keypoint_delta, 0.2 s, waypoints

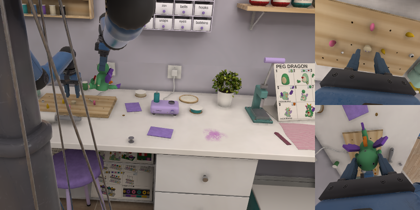R -259 389 1279, -15 99 -2, 7 -1 -100, 59. L -430 554 1296, 0 100 7, -100 0 5, 42. Base. Camera 626, 1 42 91, 100 -4 0

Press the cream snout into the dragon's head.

R500498498500499491499499511 L500500499500499501500499501 B500500500
